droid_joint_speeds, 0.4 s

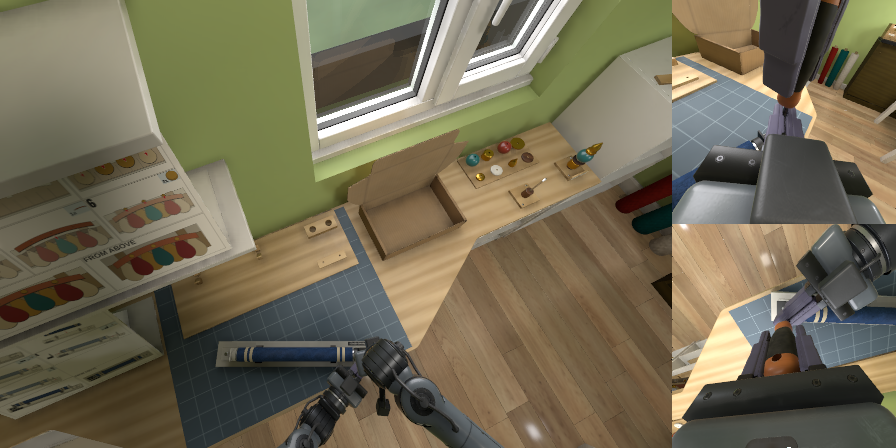R joints -22 25 -47 120 8 -88 31, 173 -91 167, 0 0 -100, -22 97 0, 33. L joints -24 9 -56 69 18 32 -3, 171 -91 102, 73 -66 -21, -67 -74 -1, 6. Torso joints 720. Base. Head 0 69. Camera 216 0 987, 36 0 -93, 0 -100 0

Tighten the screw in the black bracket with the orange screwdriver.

[0.10, 0.02, -0.26, -0.02, 0.90, 0.00, 1.43, 0.73, 0.00, -0.01, 0.00, -0.02, 0.00, 0.01, 0.00, 0.92, 0.000, 0.000, 0.000, 0.000, 0.00, 0.00]
